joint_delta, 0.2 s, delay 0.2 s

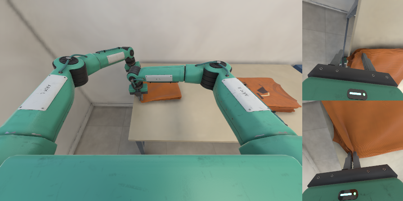R joints 83 5 -99 83 -97 84 -102, 564 71 24, -1 -7 -100, 2 -100 7, 5. L joints 86 12 -107 42 111 -70 26, 794 120 28, 0 -20 -98, 1 -98 20, 61. Torso joints 594. Base. Head 0 53. Camera 131 1 576, 60 0 -80, 0 -100 0

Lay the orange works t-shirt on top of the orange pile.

R500500500500500499500499 L479503517488507514480500 B500500500 E500500
